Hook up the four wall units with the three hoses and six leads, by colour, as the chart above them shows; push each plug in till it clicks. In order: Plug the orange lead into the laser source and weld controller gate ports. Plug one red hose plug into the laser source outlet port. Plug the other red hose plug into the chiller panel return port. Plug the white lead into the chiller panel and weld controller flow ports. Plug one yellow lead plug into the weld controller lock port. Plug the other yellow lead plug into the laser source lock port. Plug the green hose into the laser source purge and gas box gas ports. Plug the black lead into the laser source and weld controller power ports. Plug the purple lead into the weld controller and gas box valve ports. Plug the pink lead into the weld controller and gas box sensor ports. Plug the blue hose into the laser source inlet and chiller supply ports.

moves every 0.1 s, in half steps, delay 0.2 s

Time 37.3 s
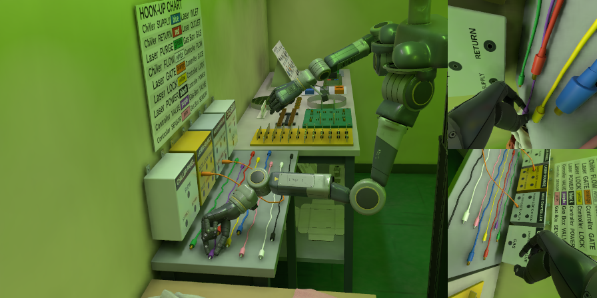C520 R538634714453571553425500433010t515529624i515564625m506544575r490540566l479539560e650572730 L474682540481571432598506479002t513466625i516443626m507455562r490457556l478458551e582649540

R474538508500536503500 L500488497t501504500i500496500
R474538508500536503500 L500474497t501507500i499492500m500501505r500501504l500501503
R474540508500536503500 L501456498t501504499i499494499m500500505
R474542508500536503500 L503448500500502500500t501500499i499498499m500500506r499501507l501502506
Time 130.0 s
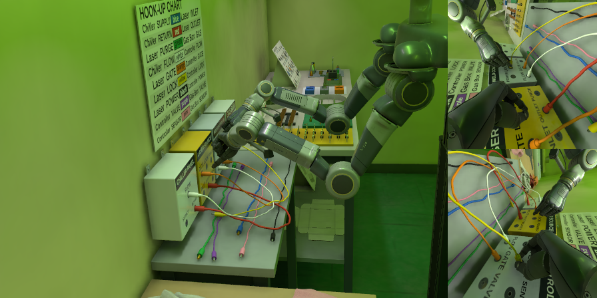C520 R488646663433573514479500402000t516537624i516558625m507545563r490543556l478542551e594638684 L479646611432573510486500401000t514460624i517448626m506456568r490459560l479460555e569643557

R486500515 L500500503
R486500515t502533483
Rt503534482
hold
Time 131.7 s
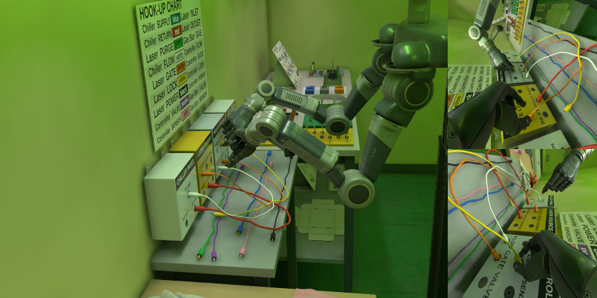C520 R489645663433572515478500402005t519533624i516562626m507545563r490543556l478542551e595639684 L492636587431572511484500401011t514472624i516435625m506456573r490459563l479460558e576647550

R565462439496498502500t499504499i500496499r500500502l500500502 L484484397499502502500r500501501
R556468424t499498501i499503501r500500501 L483484398499502502500
R537478410499498502500 L482486403500502500500
R519488403 L481488414500504500500
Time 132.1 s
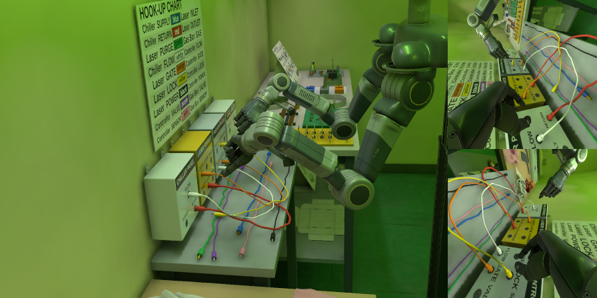C520 R502636654431571513479498402001t516535624i516558625m507543574r490540566l479539559e600643682 L489633564431571513481500402011t515472624i515434625m506456574r490459565l478461559e572643542

R509492401i500501500 L478490440
R502494400 L480492467499502502500t500499500
R497498399 L493496487
R495504402
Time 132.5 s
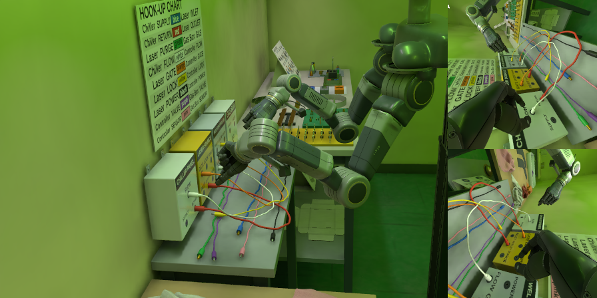C520 R507633633431571513479497402002t515534624i516559625m507543574r490540566l479539559e598644676 L484630545431571515479501402011t515472624i515434625m506456574r490460566l478461559e566637534

R491520410 L503498502
R490538421499500502500
R490558444
R490576467
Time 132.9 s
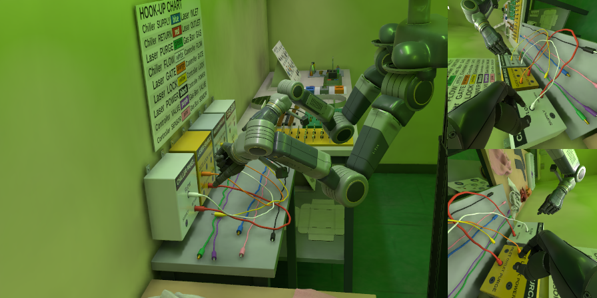C520 R505635611431571513479497402002t515534624i516559625m507543574r490540566l479539559e592642669 L483630543431571515478500402011t515471624i515434625m506456574r490460566l478461559e565636533

R490584487
R489582494t500496500i499504500
R487574490499498502500
R485566483499494502500
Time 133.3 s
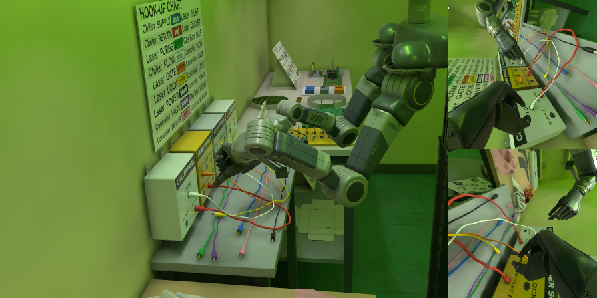C520 R502650602431571513479497402002t515534624i516559625m507543574r490540566l479539559e595645665 L483630543431571515478500402010t515471624i515434625m506456574r490460566l478461559e565636533

R480554477500492500500
R476542472500492500500i500501500
R474534472500492500500
R473528476499492502500
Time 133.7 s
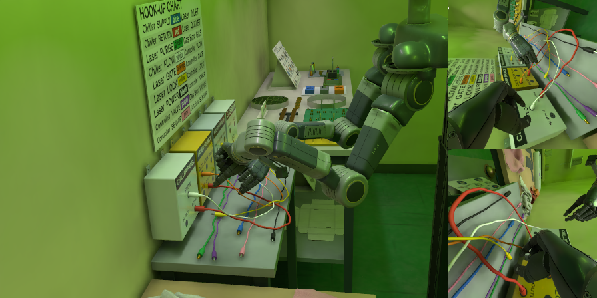C520 R498665598430571510483497402008t515530624i515563625m507543574r490540566l479539559e596645664 L483630544431571515478500402010t515471624i515434625m506456574r490460566l478461559e565636533

R467520484
R465514490
R465508496498498499500
R470504500
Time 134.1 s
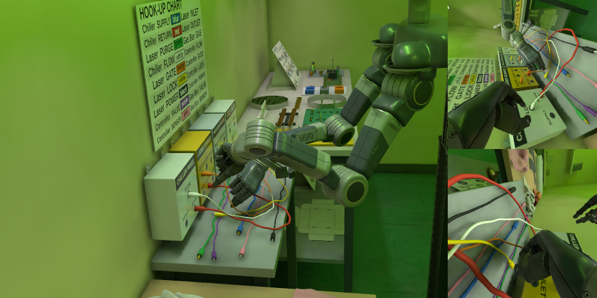C520 R491672592430571507487497401008t515530624i515563625m507543574r490540566l479539559e589641662 L483630544431571515478500402010t515471624i515434625m506456574r490460566l478461559e565636533

R484502501
hold
hold
R503498502
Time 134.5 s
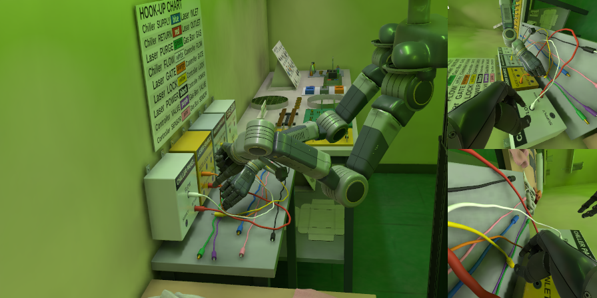C520 R484674591430571506488496401008t515530624i515563625m507543574r490540566l479539559e584637660 L483630544431571515478500402010t515471624i515434625m506456574r490460566l478461559e565636533

hold
hold
Ri499501500
R503498502 L503496502
hold
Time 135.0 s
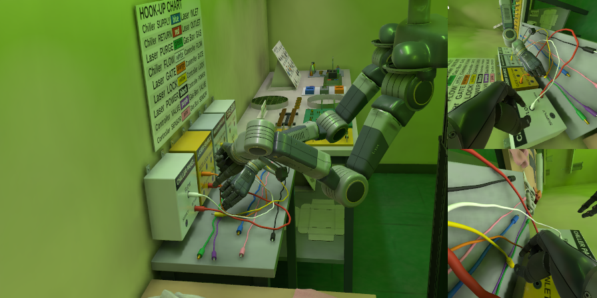C520 R484674591430571506488496401008t515530624i515563625m507543574r490540566l479539559e584637660 L483630544431571515478500402010t515471624i515434625m506456574r490460566l478461559e565636533

hold
hold
R492510504501502506500
R481520508503504510500i500501501
R482522507501504508500
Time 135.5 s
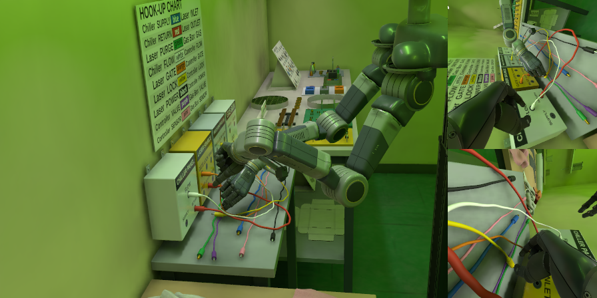C520 R484674591430571506488496401008t515530624i515564625m507543574r490540566l479539559e584637660 L483630544431571515478500402010t515471624i515434625m506456574r490460566l478461559e565636533

R489522504501502506500
R498522503
R503518502
R507512501i500500499
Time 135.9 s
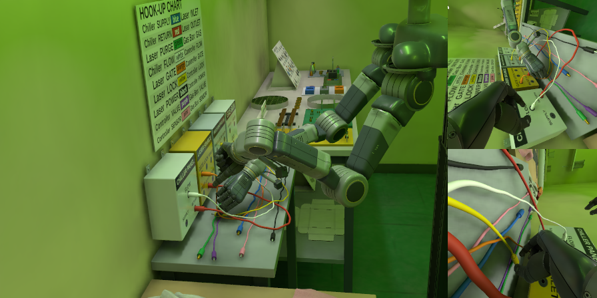C520 R480679593426567508486497401009t515530624i515564626m507543574r490540566l479539559e583636658 L483630544431571515478500402010t515471624i515434625m506456574r490460566l478461559e565636533

R508506499
R507504501i500500499
hold
Rt504500500
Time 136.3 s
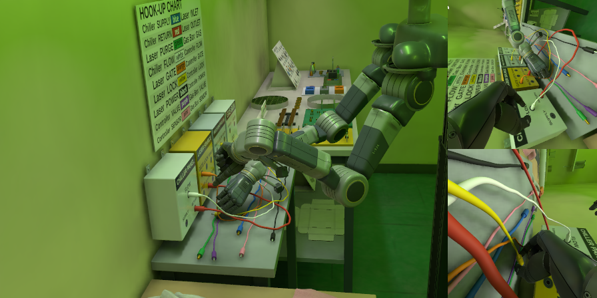C520 R480681593426566508486497401008t513530624i515564625m507543574r490540566l479539559e583637658 L483630544431571515478500402010t515471624i515434625m506456574r490460566l478461559e565636533

hold
Rt505499500l501501501
Ri499501501
Rt505499501
R507502501t506499501
Rt504503500i500496500l500499500
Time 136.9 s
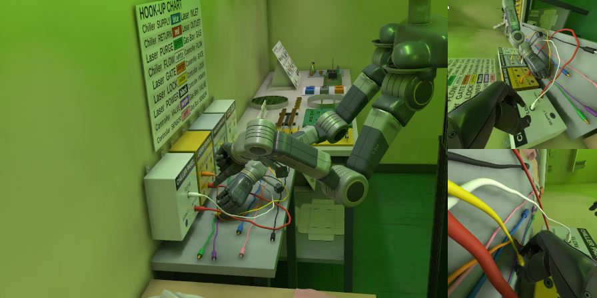C520 R480681593426566508486497401009t513530624i515564625m507543574r490541566l479540560e584637658 L483630544431571515478500402010t515471624i515434625m506456574r490460566l478461559e565636533

Rt503506500i501493500
Rt502506500i501493500
Rt502506500i501493500l500500499
Rt503507500i501494500
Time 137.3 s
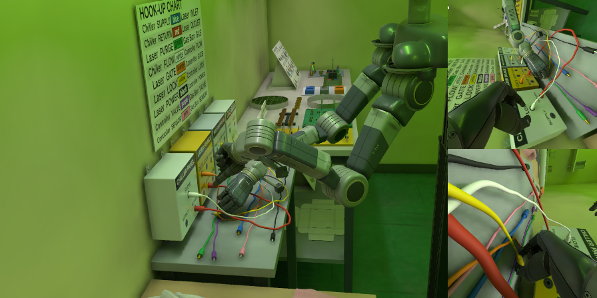C520 R481681593426566508486497401005t513531625i515560626m507543574r490540566l479539560e584637658 L483630544431571515478500402010t515471624i515434625m506456574r490460566l478461559e565636533

Rt503509498i501491497
Rt504521493i503480492m500500497r500500498l500500498
Rt506530488i506471487r500500497l501500497
Rt506531488i506470487m500500497r500500497
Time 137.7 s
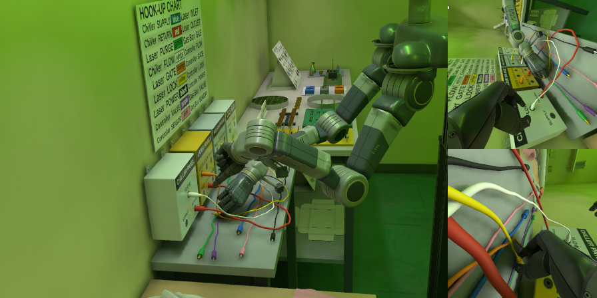C520 R481681593426566508486497401002t512532625i516557627m507543574r490540566l479539559e584637658 L483630544431571515478500402010t515471624i515434625m506456574r490460566l478461559e565636533

Rm500500497r500500497l501501497
Ri506471486m500500497r500500497
Rm500500497l500500498
Ri506471486m500500497r500500497l500500498
